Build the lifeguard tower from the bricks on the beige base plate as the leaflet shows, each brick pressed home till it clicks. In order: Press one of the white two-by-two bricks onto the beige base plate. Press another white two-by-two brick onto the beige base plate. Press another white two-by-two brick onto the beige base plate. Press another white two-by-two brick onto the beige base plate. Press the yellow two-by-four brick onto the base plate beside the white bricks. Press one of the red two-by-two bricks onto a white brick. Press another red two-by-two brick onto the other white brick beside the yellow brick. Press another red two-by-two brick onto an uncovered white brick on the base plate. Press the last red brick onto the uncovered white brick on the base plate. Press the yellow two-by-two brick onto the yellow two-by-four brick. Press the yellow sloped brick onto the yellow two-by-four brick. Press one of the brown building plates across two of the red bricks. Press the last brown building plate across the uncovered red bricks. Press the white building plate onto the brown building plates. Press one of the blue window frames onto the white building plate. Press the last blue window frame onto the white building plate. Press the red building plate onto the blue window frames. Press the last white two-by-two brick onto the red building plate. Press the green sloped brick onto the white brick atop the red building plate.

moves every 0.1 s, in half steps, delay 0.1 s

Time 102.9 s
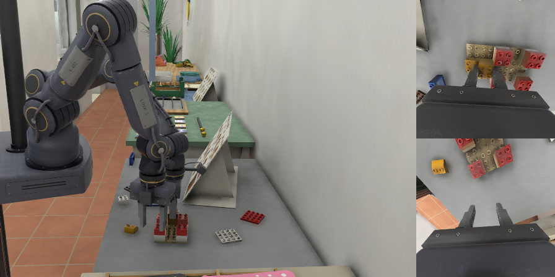C517 R468636477500600500596500470047e446503463 L478649520500600500502500400030e431541559

hold
hold
L498504502500500500516
hold
hold
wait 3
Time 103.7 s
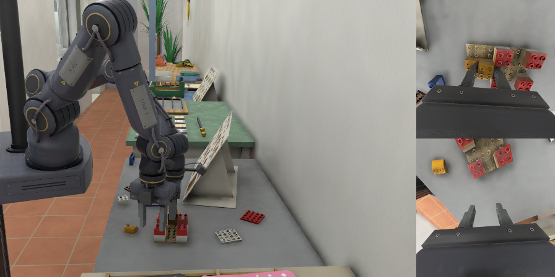C517 R468636477500600500595500470047e446503463 L478649520500600500502500400046e431541559

R493500507 L496488501
R486502518 L496472501
R478506532 L493454505500502500500
R469510547 L485438513500508500500
R466512550e533502563 L477442522500510500500
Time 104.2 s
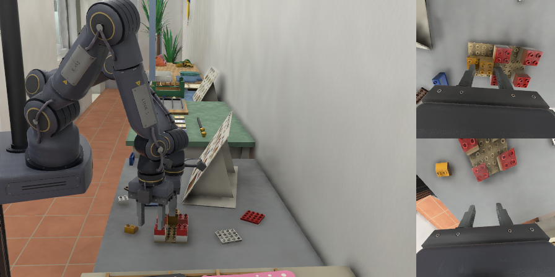C517 R466636480500600500595500470047e448502467 L478644521500600500501500400046e430537560

R469512543e532502567 L470466531500510500500
R475510536e529504571 L467488534500510502500
R475510536e531504602 L467492536500510500500
R470512539e531512648 L465494542500510500500
R464512548e522522673 L466496561500514500500
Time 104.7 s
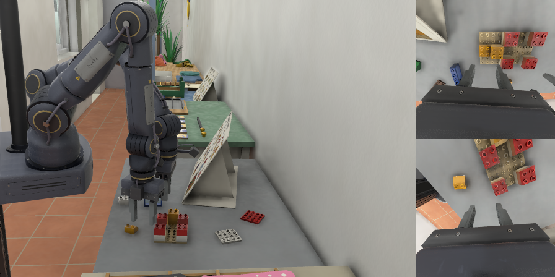C517 R459640491500600500595500470047e456503488 L471636528500600500492500400046e427524566

R468512551e507530652 L468498573500516500500
R466516552 L467498585500518500500
R466520549 L470498592500520500500
R472520539 L471498598500520500500
R479518526 L472500603502520500500
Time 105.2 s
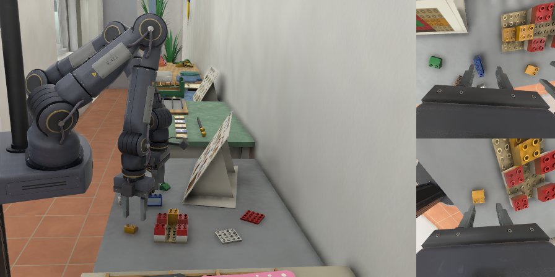C517 R450644504500600500595500470047e458511526 L463635548500600500477500403046e425515580

R487512514 L475500599502520500500
L477498599500522500500
L478498602500520500500
L478500602500520500500
L479500600500520500500
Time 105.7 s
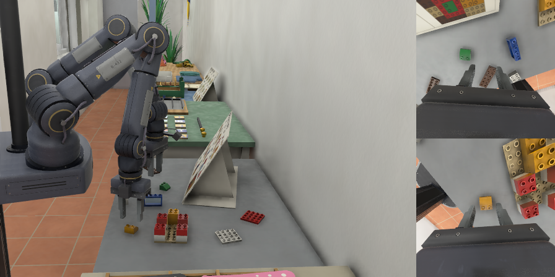C517 R447647508500600500595500470047e458515534 L456635576501600500458500409046e422510600

L478500604502520500500
L479502600502520500500
L481504600500520500500e470510584
L481508600500520500500
L478512602502522500500
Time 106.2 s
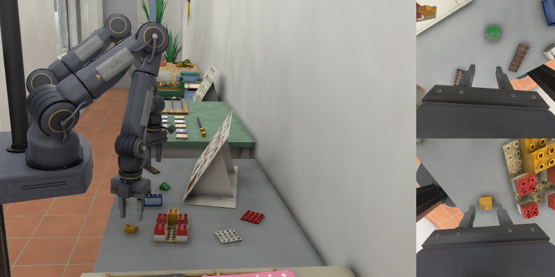C517 R447647508500600500596500470047e458515534 L451636603500600500442500419046e415510621

L479518600502522500500
L482526596500520500500
L484534582500518500500
L487542567500516500500
L492540541500512500500
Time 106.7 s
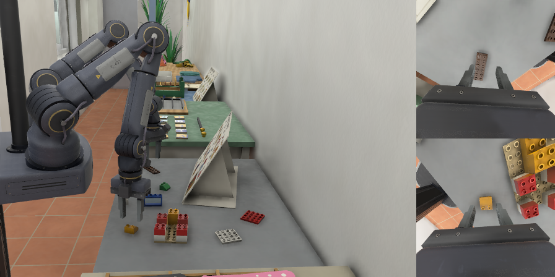C517 R447647508500600500595500470047e458515534 L447642629500600500427500431046e407516639

L494530519502508500500
L497518506
L500510502500502498500
hold
hold
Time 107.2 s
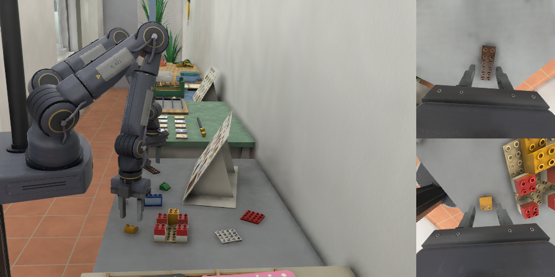C517 R447647508500600500595500470047e458515534 L446650635500600500423500437046e408523643

hold
hold
L498500498
R500500498
L498498498
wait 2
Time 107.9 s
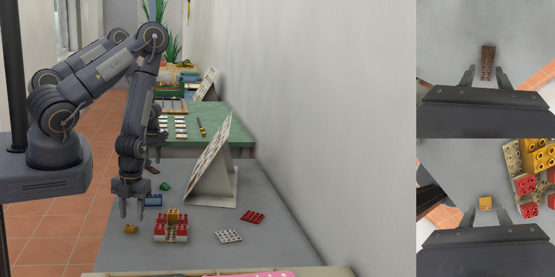C517 R448647508500600500596500470047e458515533 L446650635500600500422500437046e408523643

hold
R497514495
R497530495
R499534496
R498532498
R498522500
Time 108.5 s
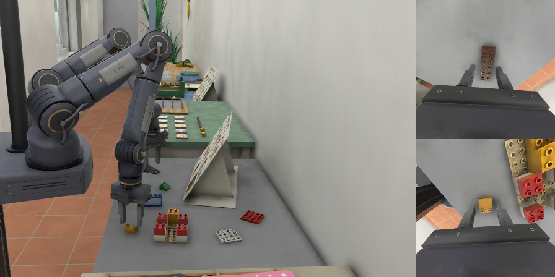C517 R447652507500600500596500470047e461522537 L446650635500600500422500437046e408523643

R498512500
R500506500
hold
R498500498
R498500498500500500460
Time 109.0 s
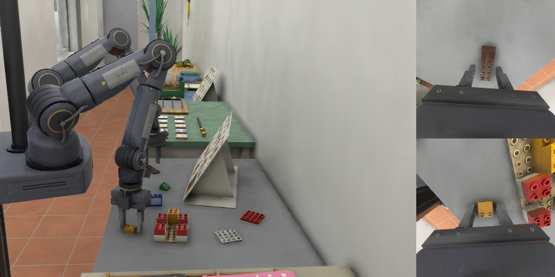C517 R447656507500600500595500470047e462527540 L445650635500600500422500437046e408523643

R498500498500500500460
R498500500500500500460
hold
R498498500500500500462
hold
R498496498
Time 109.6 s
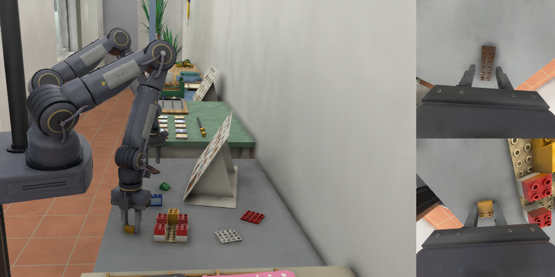C517 R447656507500600500595500470031e462527540 L446650635500600500422500437046e408523643

R498482498500498498500
R502464500500496498500
R511446508500492500500e471418458
R521436518500486502500e466398424
R539446530500482502500
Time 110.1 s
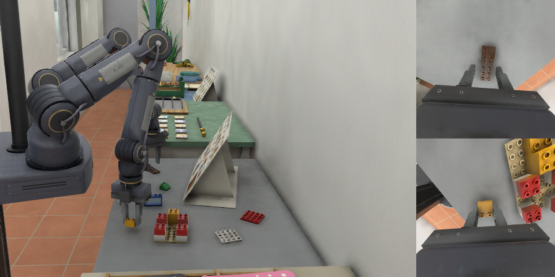C517 R448649508500600500596500473031e459517535 L446650635500600500422500437046e408523643

R558462538500482500500
R575478545500482498500 L500500498
R582488550500482498500e529510383
R580496552500482500500
R568502550502482500500
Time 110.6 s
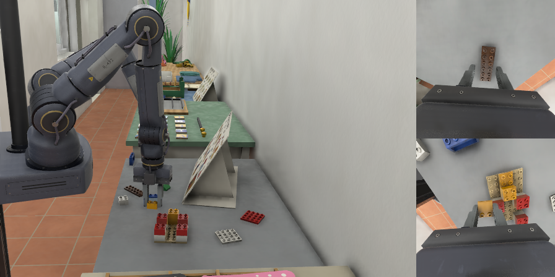C517 R465640519500600500600500490031e459505502 L446650635500600500422500437046e408523643

R548508538502486500500
R530510524500492500500
R516508511500494498500
R509504506
R504502503
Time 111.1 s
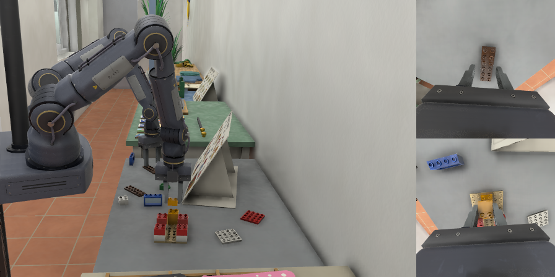C517 R478642528500600500600500501031e465511498 L446650635500600500422500437046e409523643

hold
hold
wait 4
R498508502
R497516504500502500500
R498520502
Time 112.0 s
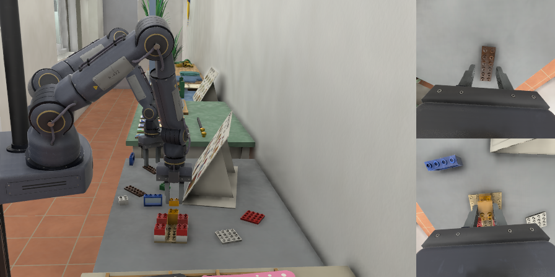C517 R478643528500600500600500502031e465512499 L446650635500600500422500437046e409523643

R498516498
R498514498
R498512498
R498510498
R498508500
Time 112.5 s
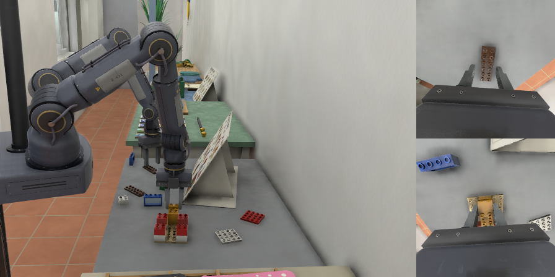C517 R478647528500600500600500501031e467515502 L446650635500600500422500437046e409523643

R498510500
R498510500
R498512498
R498516498
R498514498
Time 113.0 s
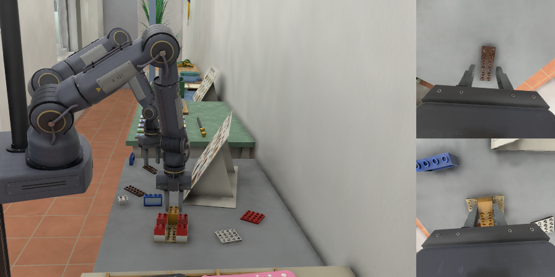C517 R478650528501600500600499501031e468517503 L446650635500600500422500437046e409523643

R498516498
R498510498
R498504498
hold
hold
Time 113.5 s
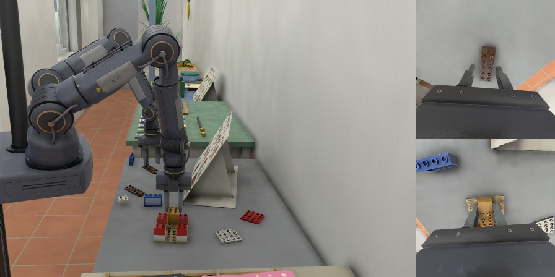C517 R478650528500600500600500501031e468517503 L446650635500600500422500437046e409523643

R498502498500500500515
hold
hold
hold
R498500500
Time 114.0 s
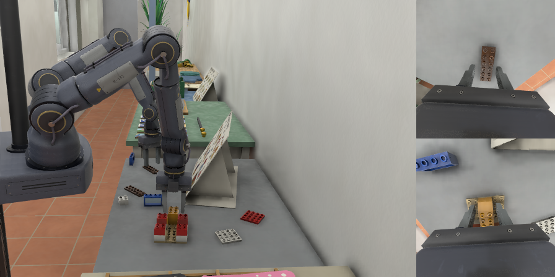C517 R478650528500600500600500501046e469517503 L446650635500600500422500437046e408523643

hold
R498496500
R498482500
R500464502500498500500
R501452516500494500500
R499450535500486500500
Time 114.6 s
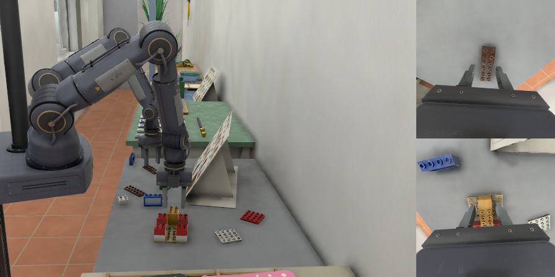C517 R478645529500600500600500502046e467514501 L446650635500600500422500437046e408523643

R490466561500476500500
R476486583500470500500
R455498587500468500500
R437500582500468500500
R427500574500468500500
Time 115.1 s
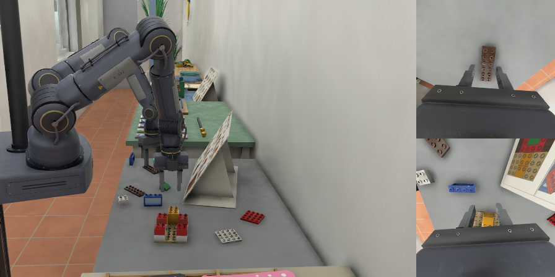C517 R472639547500600500597500526046e464512508 L446650635500600500422500437046e409523643

R423500571500466500500
R422500568500468500500
R422502567500468500500
R422510565500466500500e481518568
R423518563500468500500
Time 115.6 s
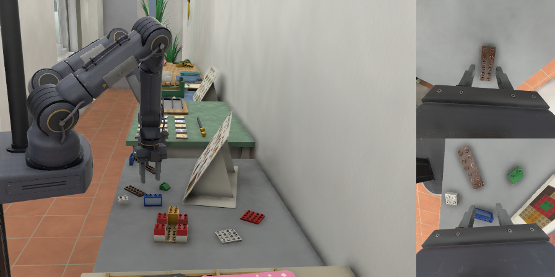C517 R451640567500600500584500554046e459512527 L446650635500600500422500437046e409523643

R435528553500472500500
R449536541502474500500
R469536525502482500500
R488526510500490500500
R496518501500494500500
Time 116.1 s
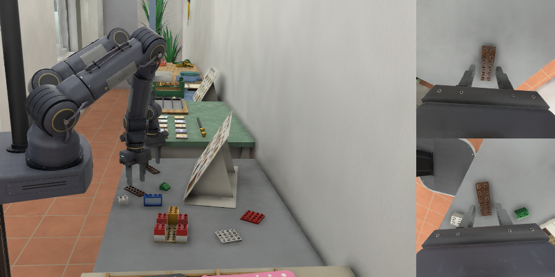C517 R438648578500600500570500572046e454520545 L446650635500600500422500437046e408523643

R498510500
R498504500502498500500
hold
hold
hold
R497508495
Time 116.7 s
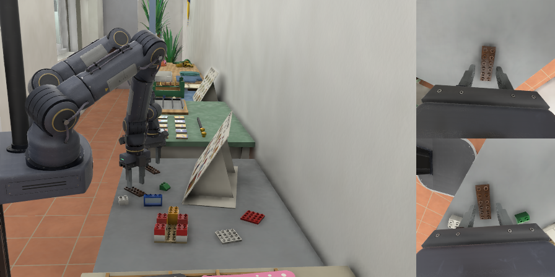C517 R438650578500600500568500574046e454522547 L446650635500600500422500437046e408523643

R493520493
R495524495
R498522498
R500516498
R498508498
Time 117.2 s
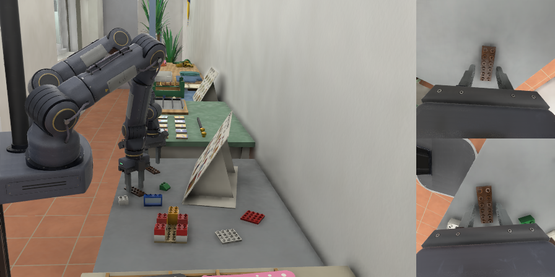C517 R437655578500600500568500573046e453525550 L446650635500600500422500437046e408523643

R498502500
hold
R500500498500502500460
R498500498500500500460
R498500498500500500460
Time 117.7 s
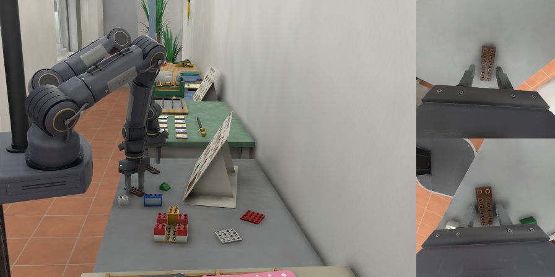C517 R437657578500600500568500573046e453526551 L446650635500600500422500437046e408523643

hold
R498500498500500500460
R498500498500500500469
R498496498
R500480498500502500500
